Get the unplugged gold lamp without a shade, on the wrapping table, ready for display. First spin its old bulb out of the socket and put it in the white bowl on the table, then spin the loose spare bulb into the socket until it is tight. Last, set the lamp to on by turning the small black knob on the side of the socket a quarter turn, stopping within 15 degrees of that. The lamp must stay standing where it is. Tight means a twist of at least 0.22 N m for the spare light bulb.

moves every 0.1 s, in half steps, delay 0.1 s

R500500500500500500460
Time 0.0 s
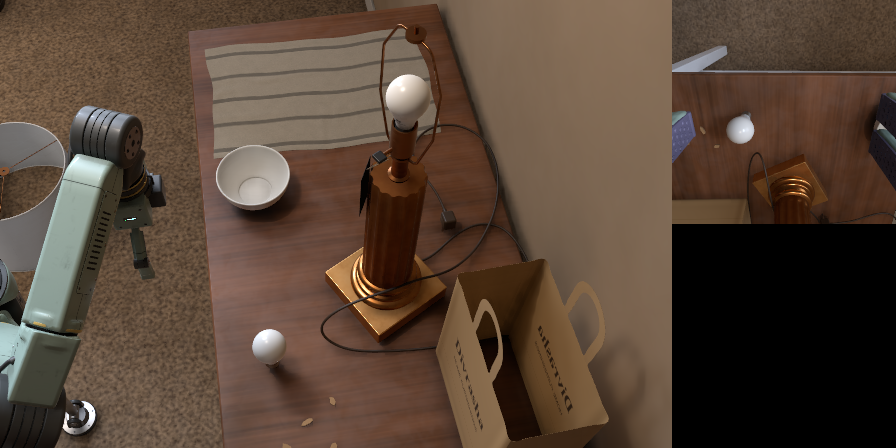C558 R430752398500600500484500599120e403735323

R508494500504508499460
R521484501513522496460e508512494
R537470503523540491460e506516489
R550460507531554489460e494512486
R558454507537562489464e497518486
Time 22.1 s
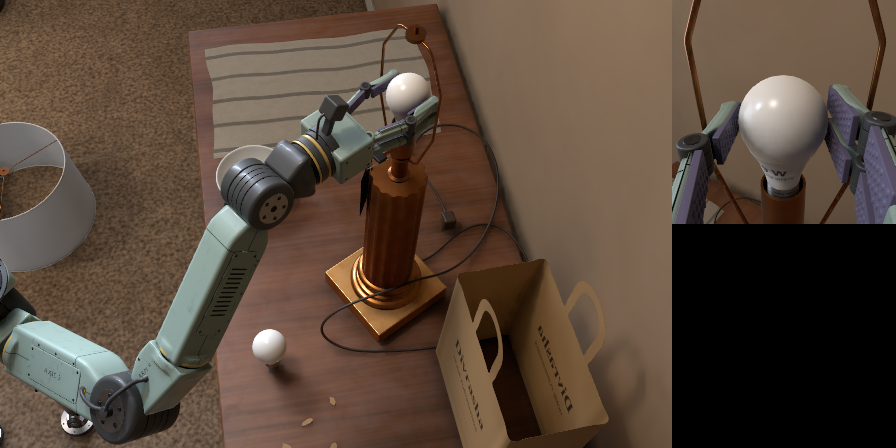C558 R525695418581501558558500419062e431758335

R497498503501556499500e509464542
R499498501501532499500
R501500499500504500490
R501500499499478501500
R503502497500458503500
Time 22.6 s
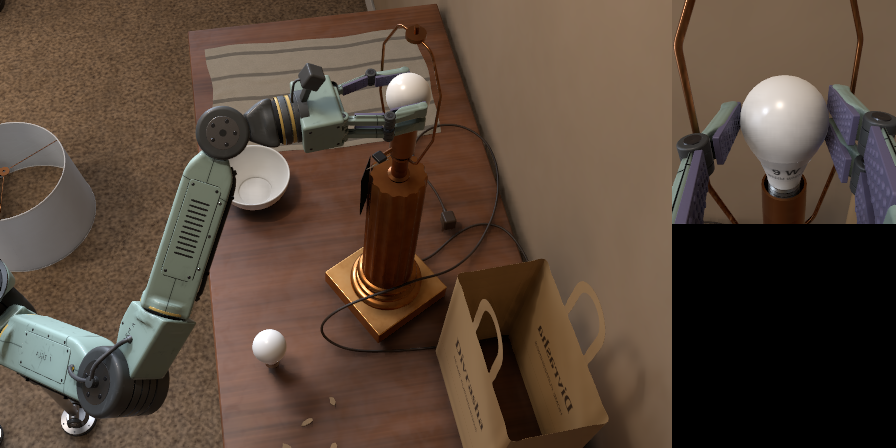C558 R524695419597500526526500403062e430750340

R503502497501444501500
R501502499500438500500e523558494
R503500500500434500500
R503500500501438499494
R503500500501448499500
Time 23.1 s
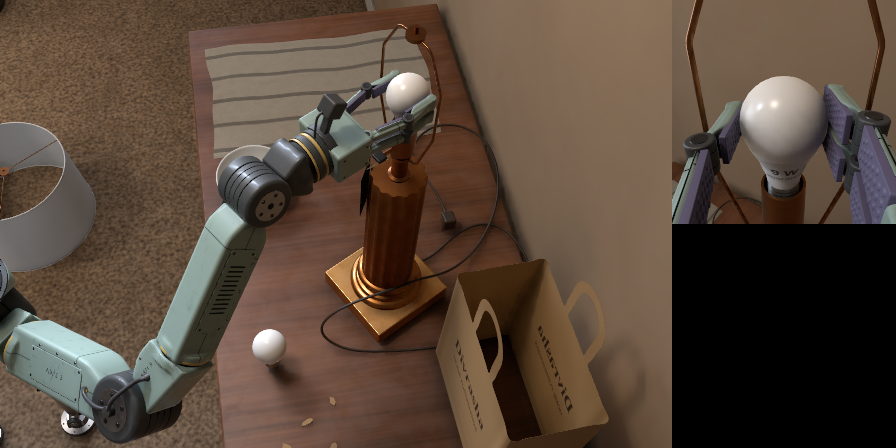C558 R525695418574501567567500426056e434762337

R501500499501464499500
R500500500500482500500
R500500500500506500510
R500500500500536500506
R499500501500558500500e459472439
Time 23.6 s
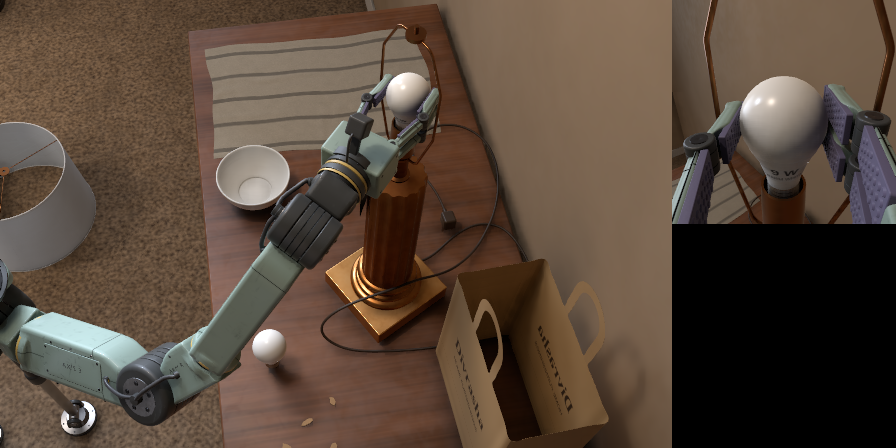C558 R525695418555500584584500445058e438765344

R496500504500570500500e450444448
R496502507500572500500
R497502506500568500500e475430511
R499500501500560500500e503458540
R499496499501538499500
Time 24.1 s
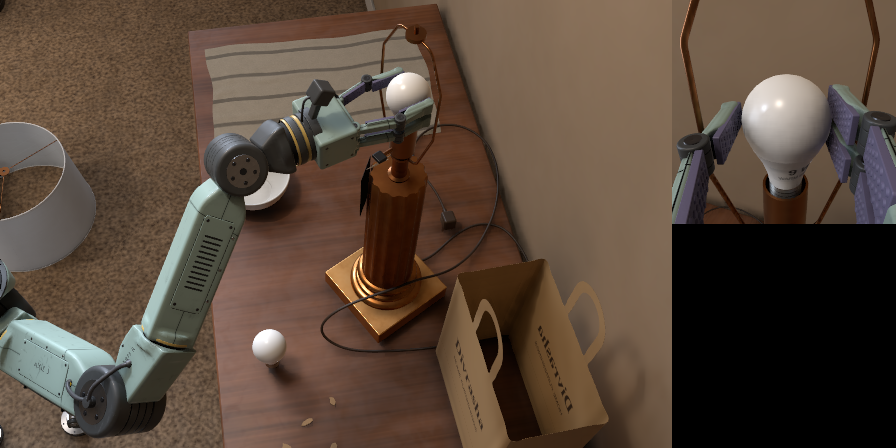C558 R525696419591500541541500409062e429752336

R500498500500514500488
R501500499500486503500
R501502499500464503500
R503502497500448500500
R503502500500440500500e520560489
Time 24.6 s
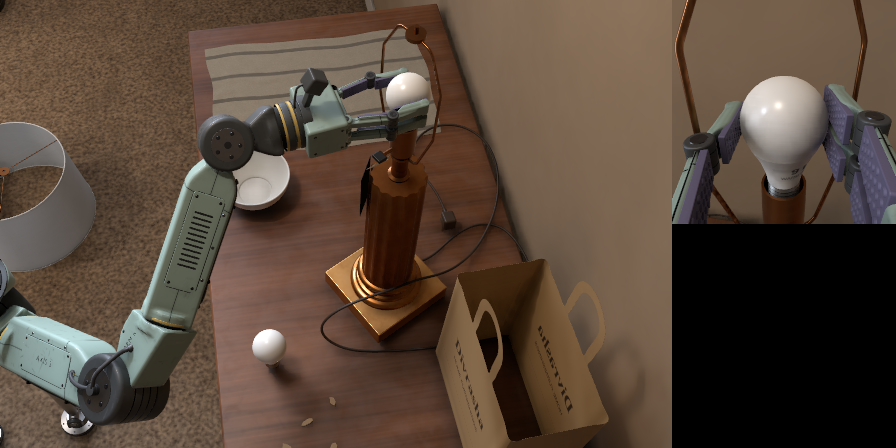C558 R524695418593501536536500407056e430752338

R503500500500436500500
R503500500501434499492
R503500500501444499500
R503500500501456499500
R503500500501476499500
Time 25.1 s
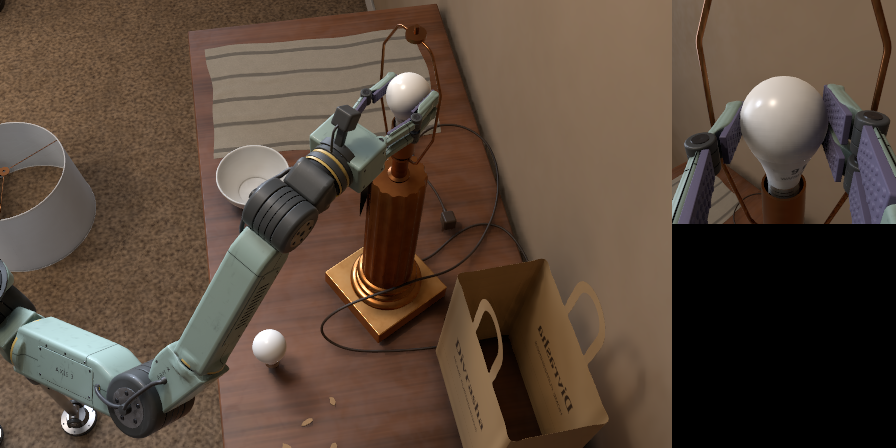C558 R525695418562501579579500438055e437765341

hold
R501500501500500500500
hold
hold
R501500501500526500510
R501500501500552500507e465484442
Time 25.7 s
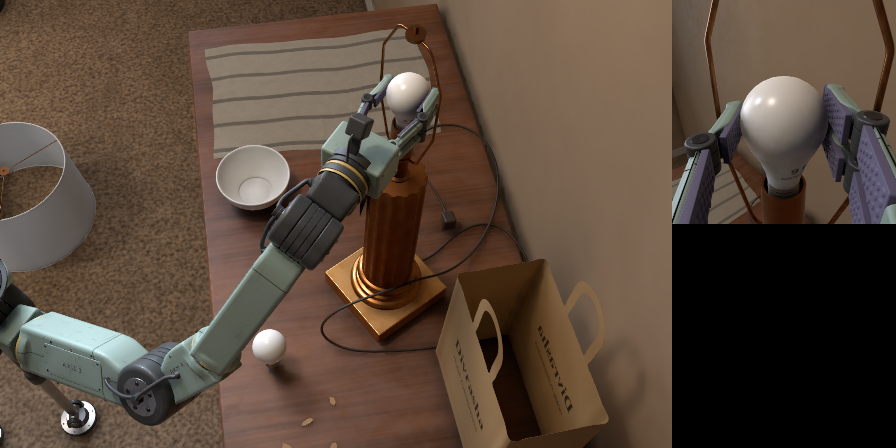C558 R525695418553500585585500447055e439765345

R499502501500570500500e450458436
R496502504499572501500
R494500506500570500500e462422496
R497500503500568500500e493444533
R500498500501548499500e513476541
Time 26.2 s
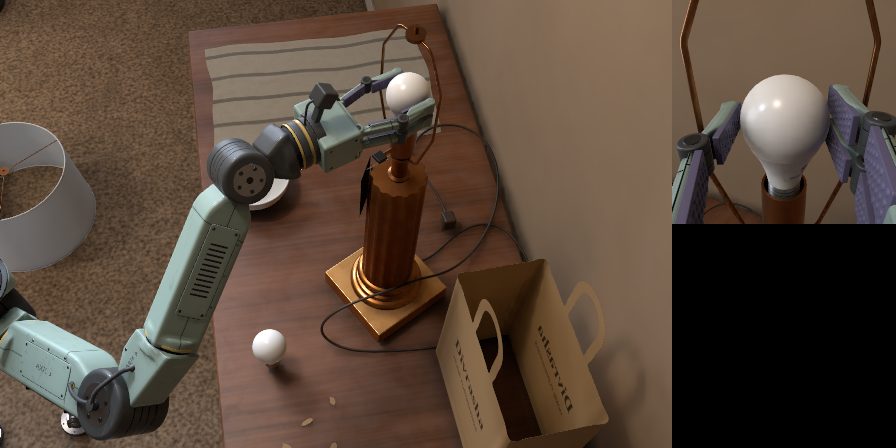C558 R524695419589501545545499411062e429753335

R500498500503522500490
R500500497501496501500
R501500499499472501500
R504502499499454501500
R503502500500442500500
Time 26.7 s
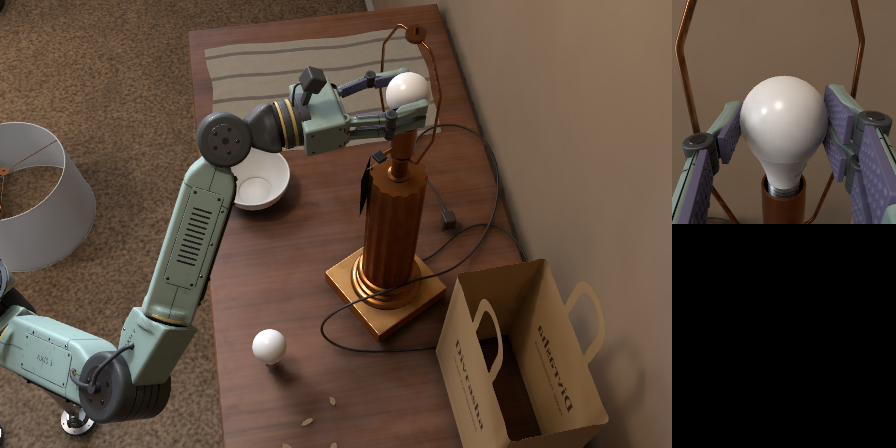C558 R524695418594500533533500406057e430752338

R503502500500436500500
R504500499500436500494e537554528
R503500500501442499500
R503500500501450499500
R503500500501468499500
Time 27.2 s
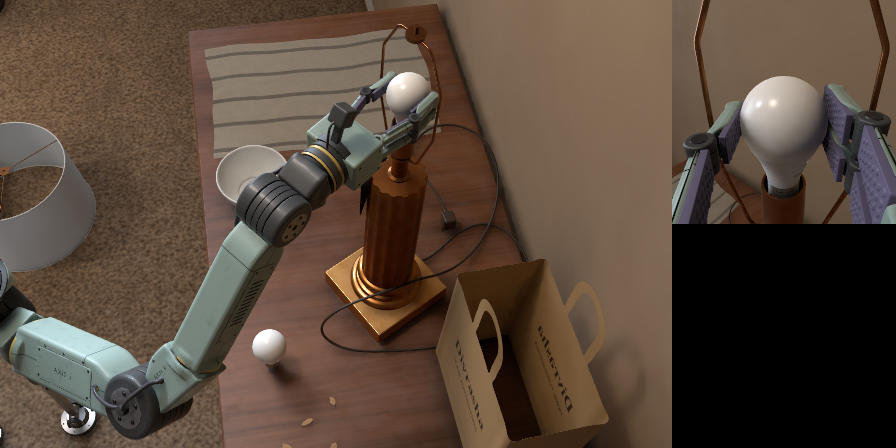C558 R525695418565501576576500435056e437764340

R501500501500486500510
R501500501500516500506
R500500503500544500500
R496500501500564500500e453464436
R494500503500572500500
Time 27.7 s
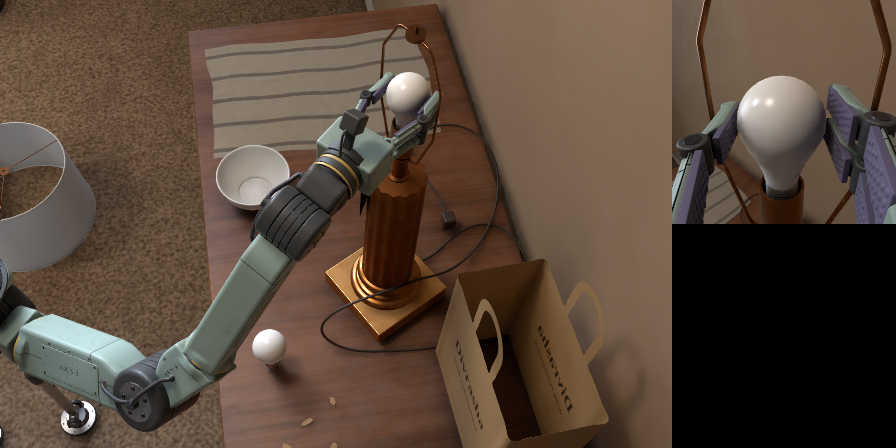C558 R525695418564501577577500436062e437764341

R496502504500572500500e458424483
R499500504500568500500e486438523
R499498501501556499500e510468541
R500498500501530499500
R500500497500504500490
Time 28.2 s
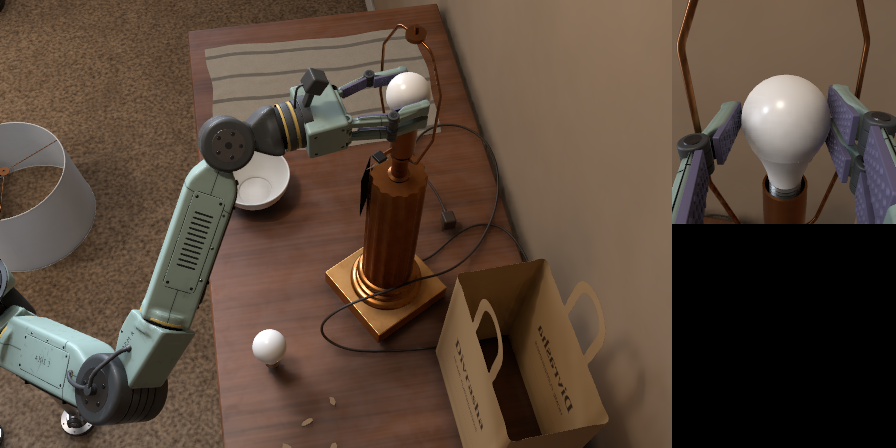C558 R524695419596500529529500404062e430750339

R501500499499478501500
R501502499500458503500
R501502499501444501500
R503500500500440500500
R504500499500436500500e533556521
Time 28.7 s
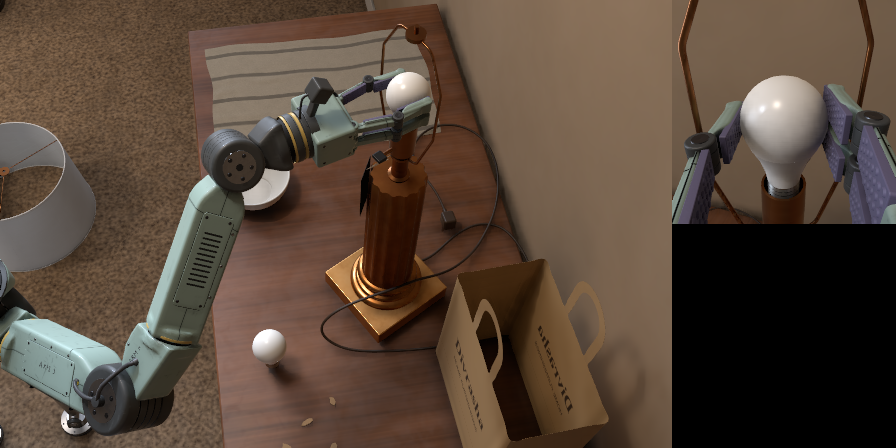C558 R524695418588501548548500412055e431756336

R503500500501438499495
R503500500501446499500
R503500500501462499500
R503500500501480499500
R501500501500506500510
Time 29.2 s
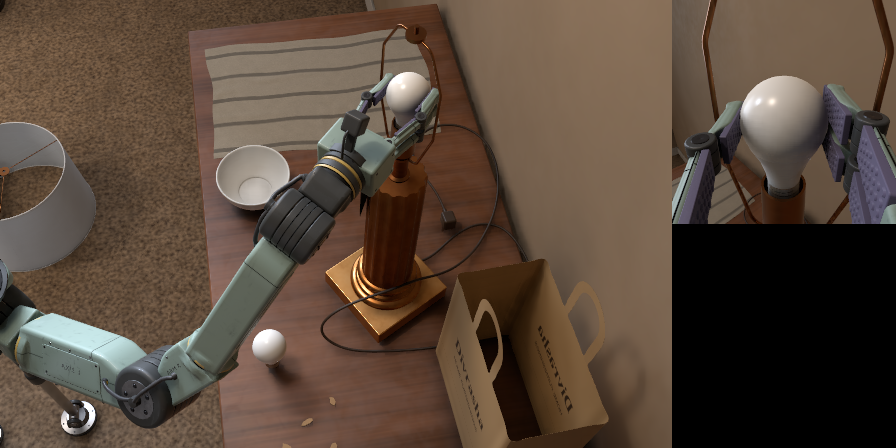C558 R525695418555501584584500445055e439765345

R500500500501536501507
R499500501500560500500
R497502503500570500500e450446445
R496502507500572500500
R497500506500570500500e475430511
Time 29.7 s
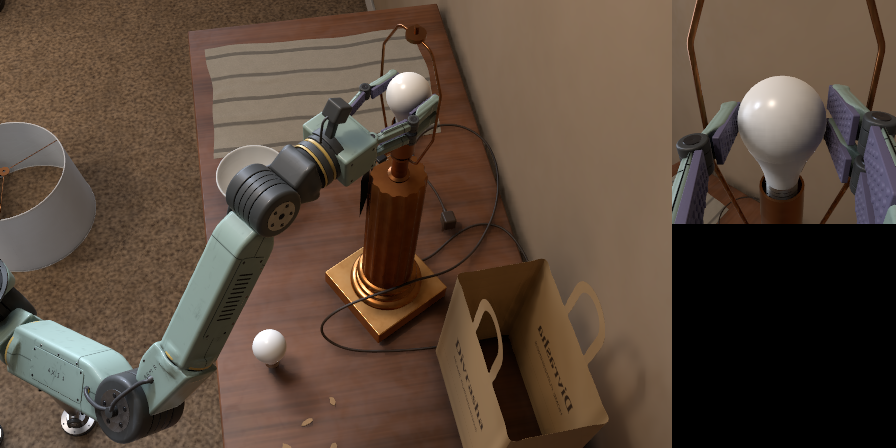C558 R525695418578501562562500422062e432760336

R499498501500562500500e504458541
R499496499501540499500
R500498500500512500487
R501500499499484501500
R501502499500464503500
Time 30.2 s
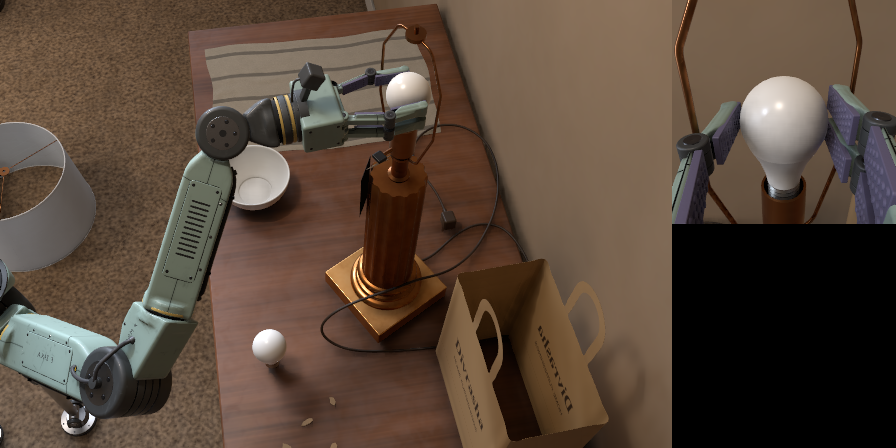C558 R524695418597500525525500403062e431750340

R503502497501448501500
R501502499500438500500
R501500499500436500500e528558511
R501500499500436500491
R503498500501444499500
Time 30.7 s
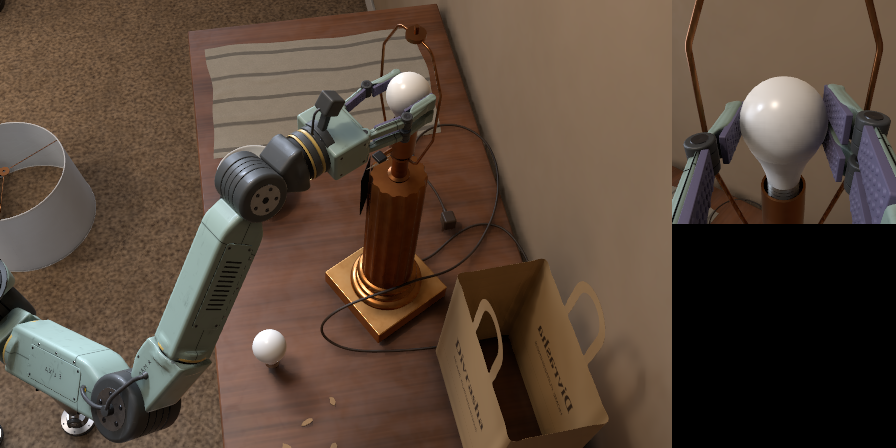C558 R525695418577501564564500423056e434761337

R501496499501458499500
R501496499501476499500
R500496500
hold
hold
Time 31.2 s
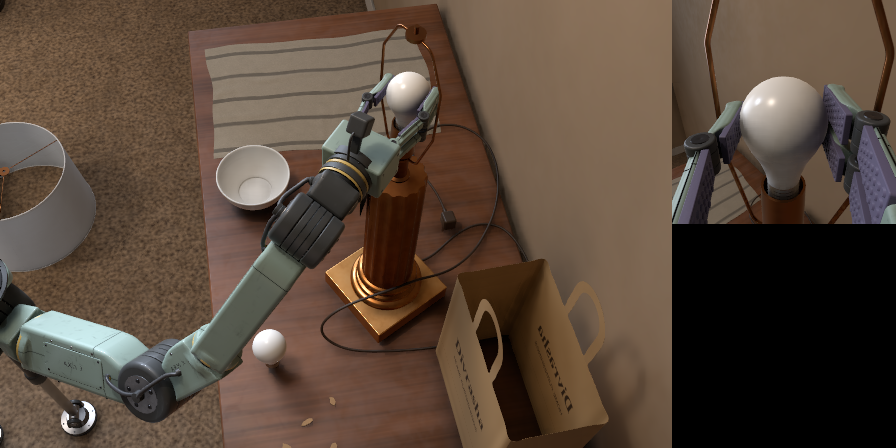C558 R525695418552501585585500448055e439764346

R500498500501526499510
R500500500501554499507
R497504503500568500500e452460438
R497506506500572500500e455438463
R497504506500572500500
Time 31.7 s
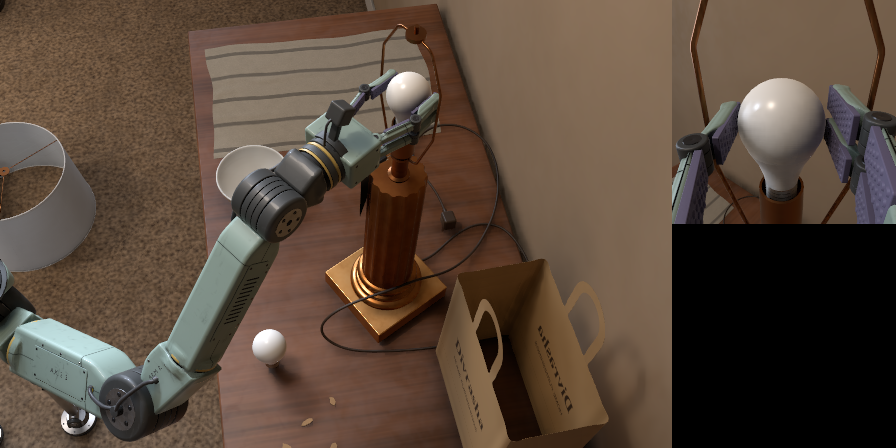C558 R525695418575501566566500425063e433761337

R497500503500568500500e494446531
R499498501501550499500
R500498500503524500487e513494527
R503500497501494501500
R501502499499472501500
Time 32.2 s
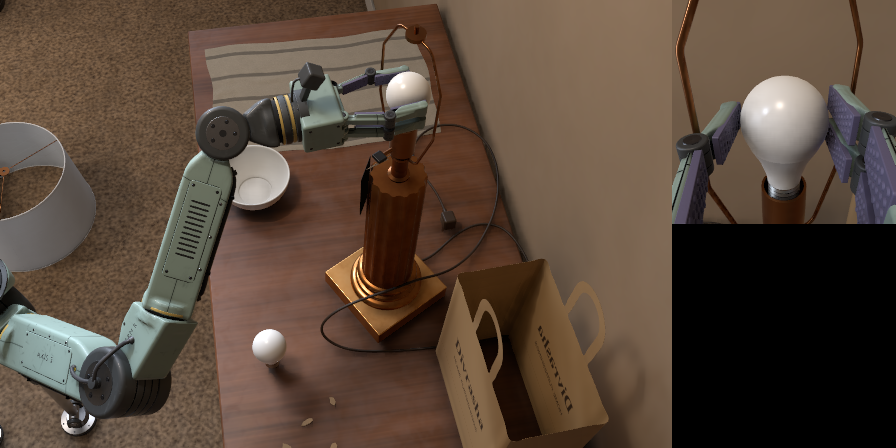C558 R524695419597499525525500403062e431750340

R503502497499454501500
R503502500499442501500
R503502497500436500500
R503502497500436500492
R503500497501440499500
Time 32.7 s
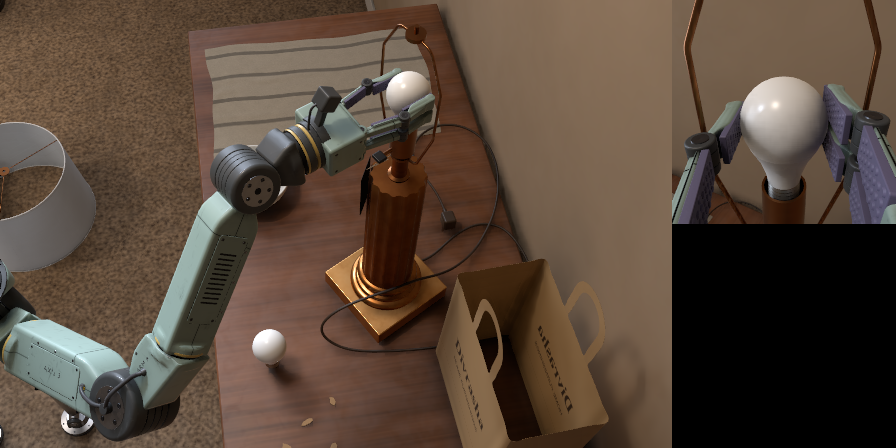C558 R525695418580501560560500420055e433760337

R503498500501448499500
R501496501501468499500
R501496501500486500500
R500496500
hold
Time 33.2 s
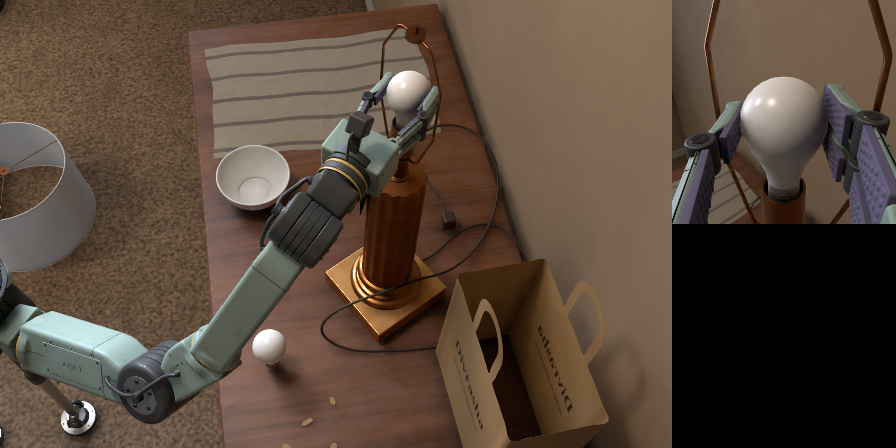C558 R525694418553500585585500447055e439764346

hold
R500496500500504500500
R500490500500510500500
R499482501499524499500e487488482
R496480501500536500500e479482470
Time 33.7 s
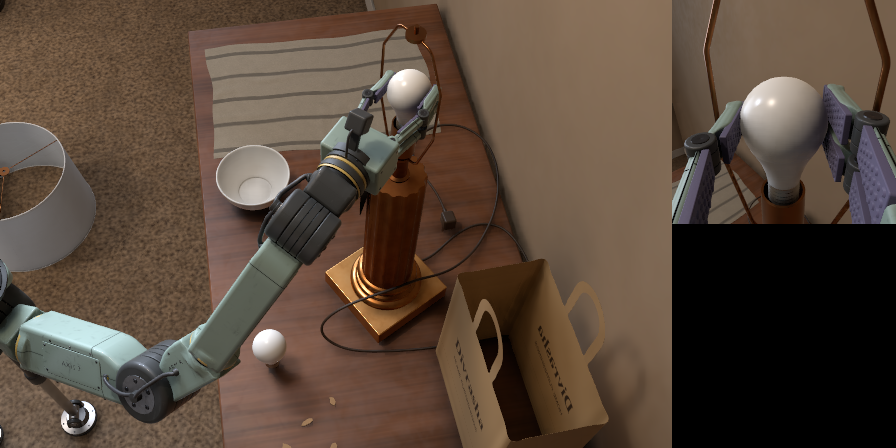C558 R525693418555500583583500445055e439763345

R496480501501542499500
R497482500501540499500
R499486501500530500500
R499492501500518500500
hold
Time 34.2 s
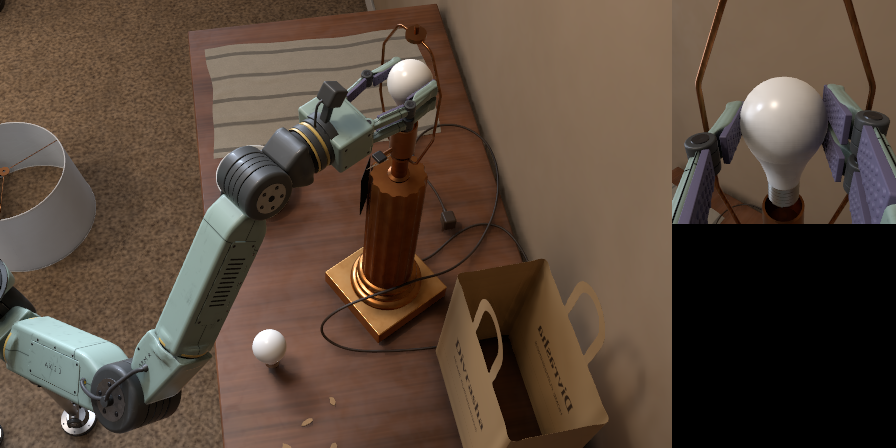C558 R524688418578500562562500422055e432756339

R500500497500502500500
R489500492
R475500480
R453500465
R436504456497500503500
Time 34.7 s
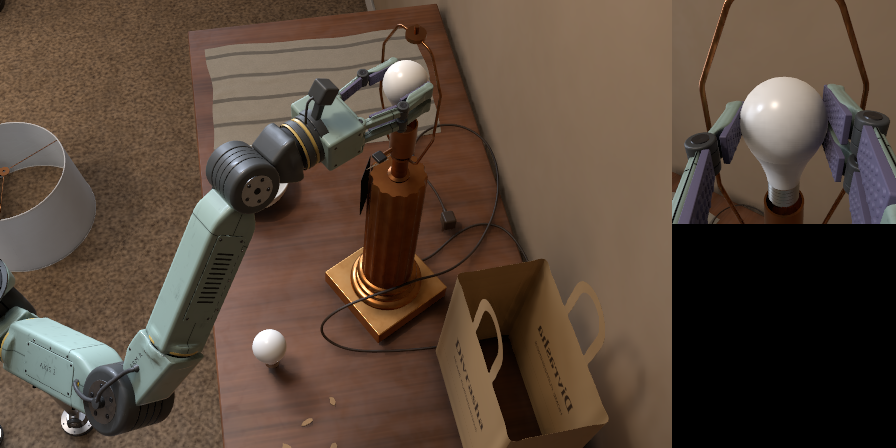C558 R522688416581500559559500419055e430755336

R424524466489500514500
R421550486477500528500
R434576518469498542500
R455586545465498550500
R466596559460498554500e524452566
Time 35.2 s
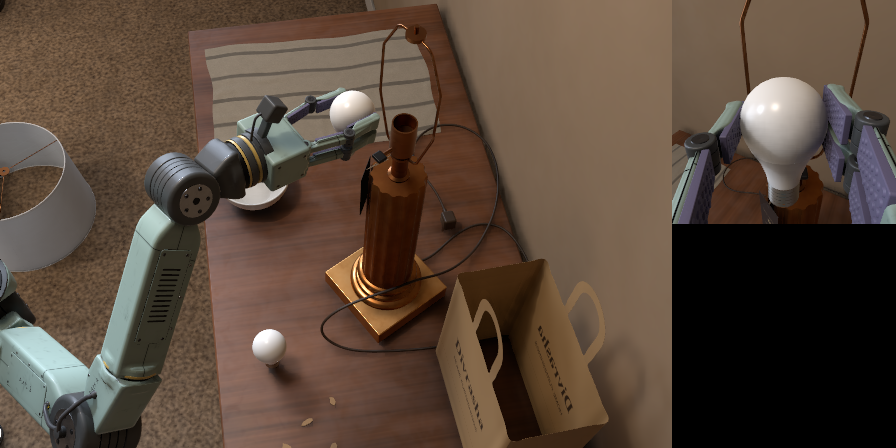C558 R505697411579520557559500419055e421752326

R466596559458500554500e545472588
R463596559459500552500e544472592
R462596561459500552500e527460589
R460598562463500548500e521468581
R460600562468500544500e524484578
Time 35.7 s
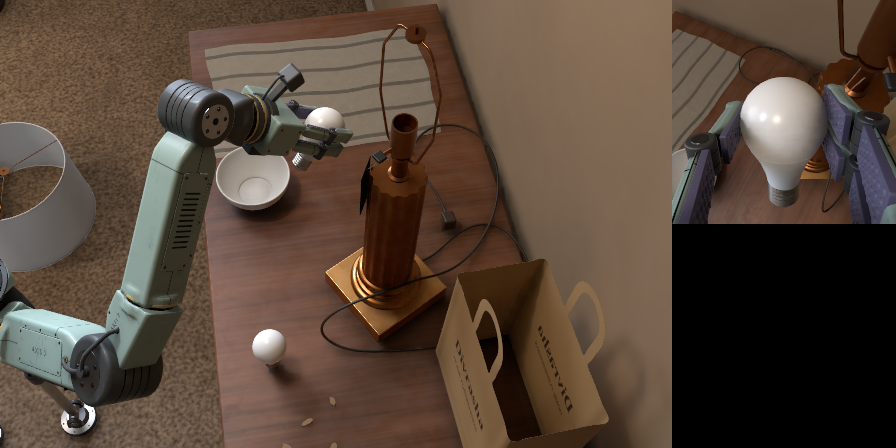C558 R496721426557570542559500419055e429743345

R462604564470500538500
R459602567475500534500
R459602567477500528500
R462604567482500524500
R462604567484500521500
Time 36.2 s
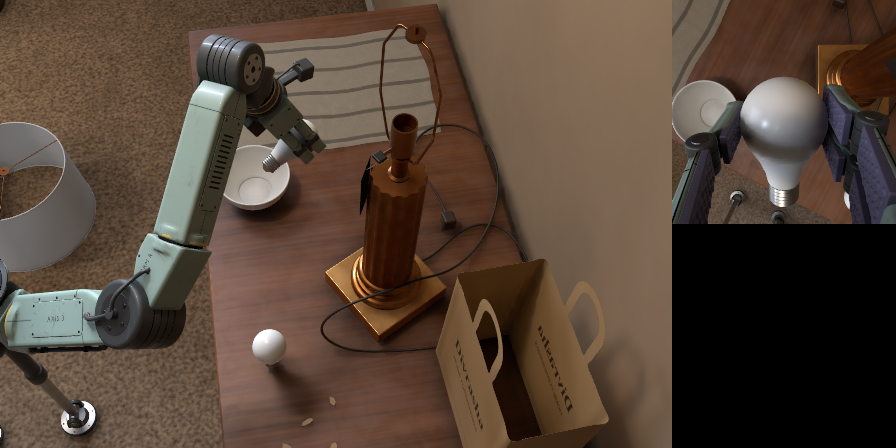C558 R486747443530593522559500419055e435742362

R462602567489500517500
R462600567492500514500
R463600565493500513500
R462600567493500510500
R462600567496498507500
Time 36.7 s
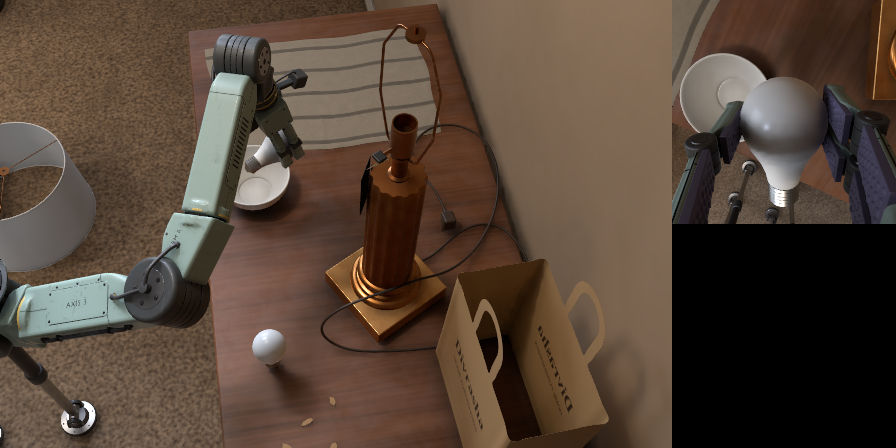C558 R476774460516598511559500419055e442750374

R462598567
R463598565500500503500
R470580552
R479558538
R489530520
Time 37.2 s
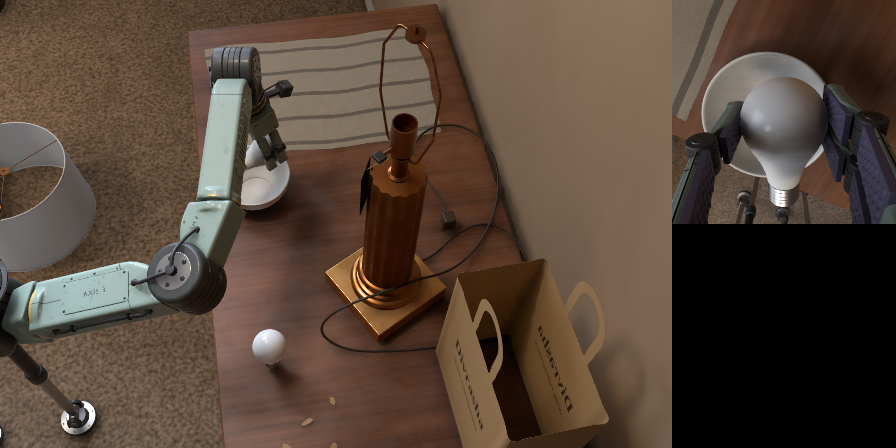C558 R468799476512599509559500419055e446759384

hold
hold
hold
R500500500
R499504499
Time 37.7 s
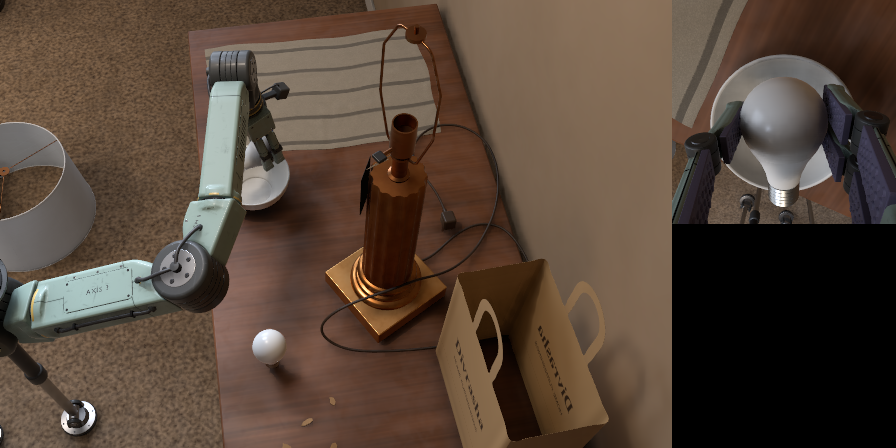C558 R466802479512599509559500419055e446761386

R494522497
R490544496
R490566496
R493574496500500500509
R496566496
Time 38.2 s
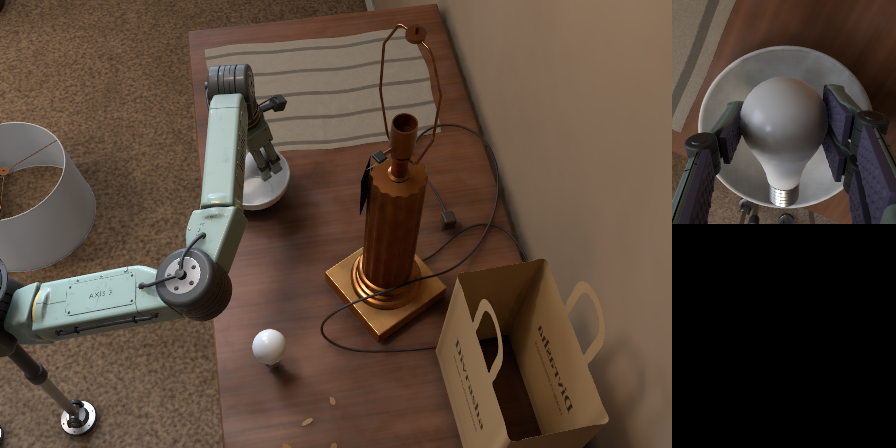C558 R464812478512599509559500419055e447765384

R499546499
R500528500
R500520500
R500510500
R500504500500500500510
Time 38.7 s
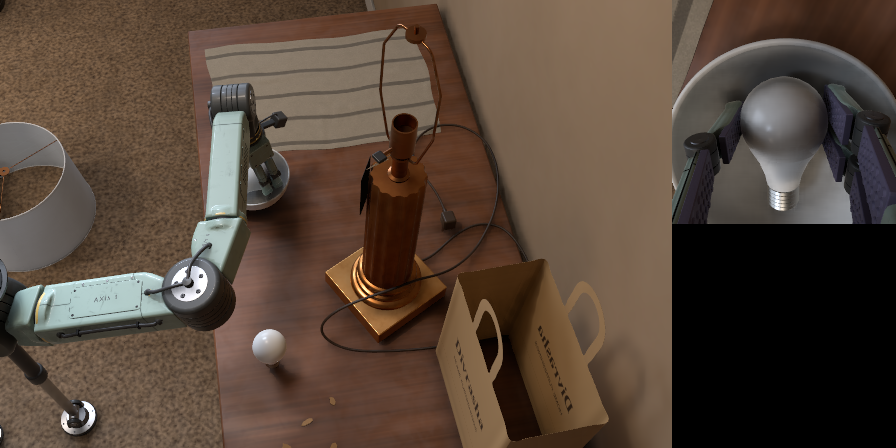C558 R464822478512599509559500419056e449770383

R500500500500500500506
hold
hold
R500500500
hold
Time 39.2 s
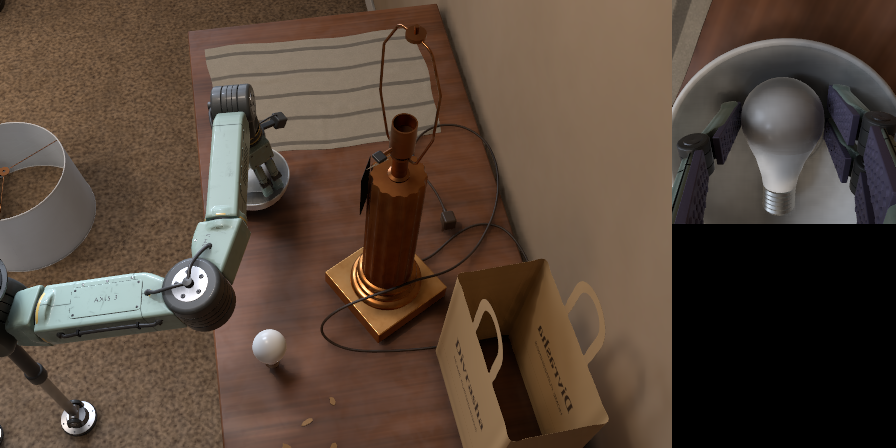C558 R464822478512599509559500419062e449770383

hold
R500480500
R500454500
R500424500
R499406493501500499500
R500400466507498490500
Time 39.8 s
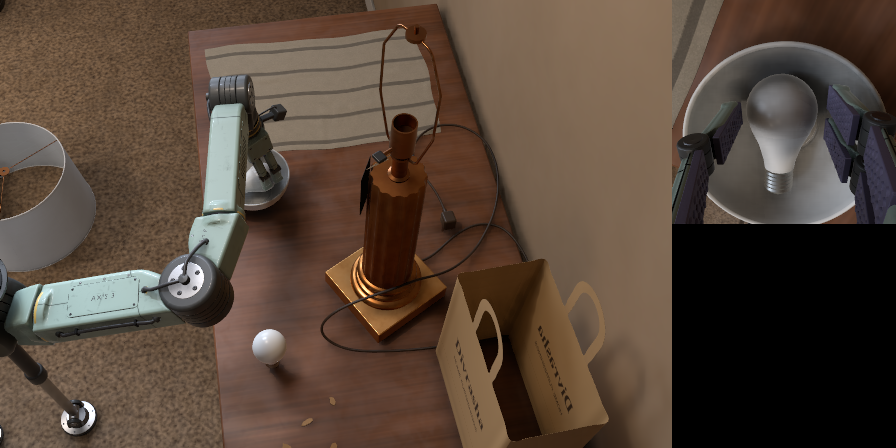C558 R464814478512599509559500419062e448766383

R501404434513498482500
R503424404518498476500
R503442390523498472518
R504454377525496469500e459520335
R503458373525496469500
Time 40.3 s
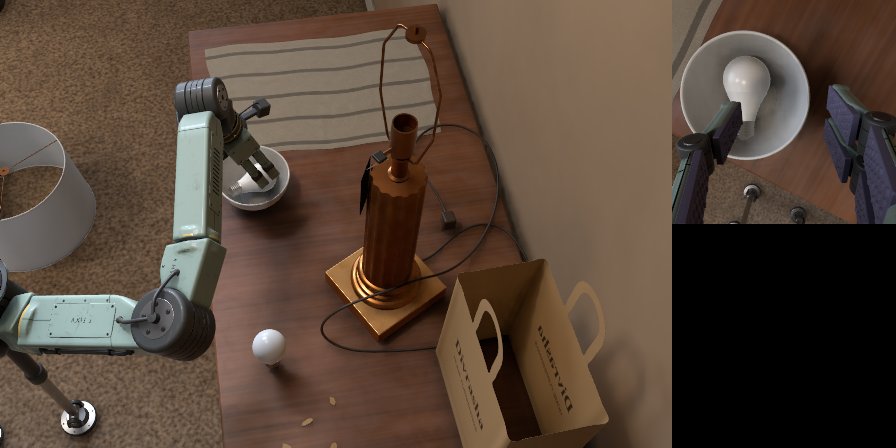C558 R464793461528593521560500420062e442757360

R503470373525496469500
R503482370525498469500
R501496368527498467500
R503506370527496467500
R503514373525496469500
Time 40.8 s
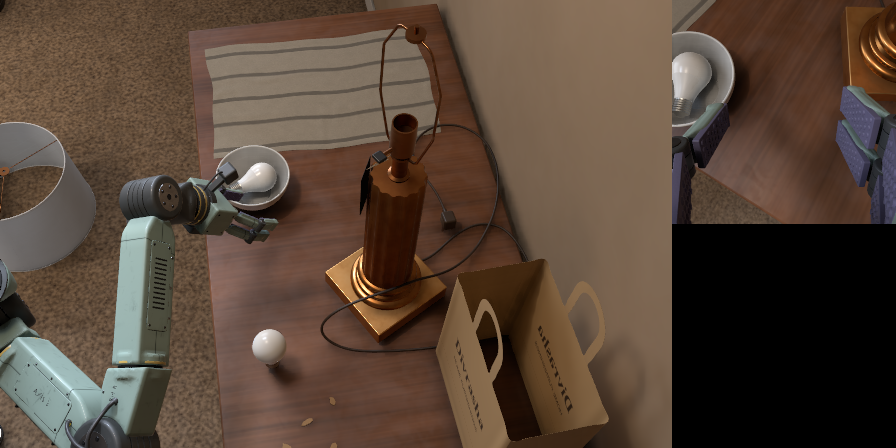C558 R464786427553574542563500422080e422774318

R503520373527496470500
R501528371527496470500
R501534374527496470500
R501538377527498470500
R501540383525498472500
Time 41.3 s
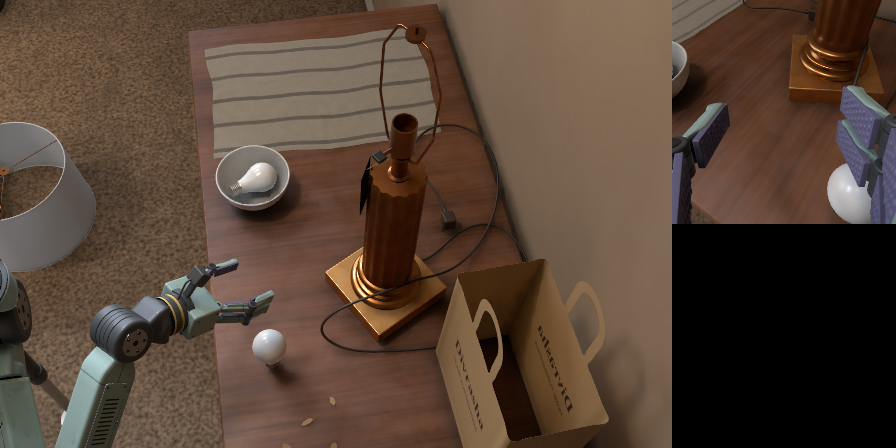C558 R464791395567545559566500425080e381820301

R501536400521498476500
R501526428514498483500
R500516460507500490500
hold
hold
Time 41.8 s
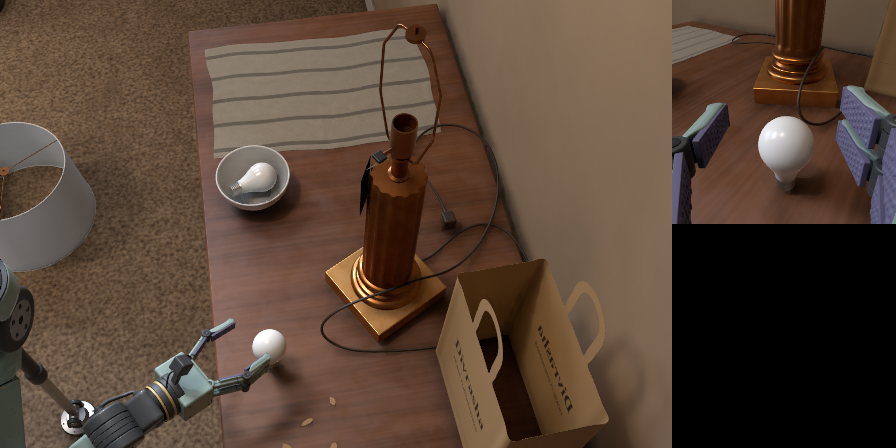C558 R464799373573520565567500425080e357851317

hold
R507512504500500503492
R513526510
R518538516
R518542518500498500500
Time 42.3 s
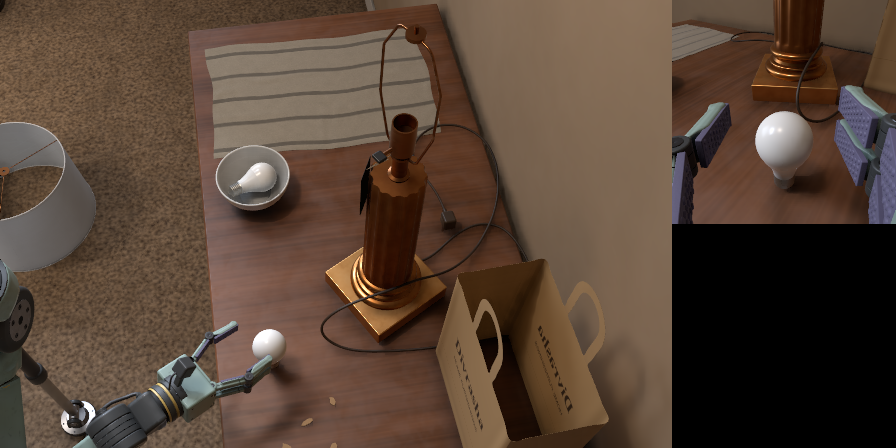C558 R465801374573521565567500425075e358852319

R521544518
R521542518
R518536516
R514530514
R510522510
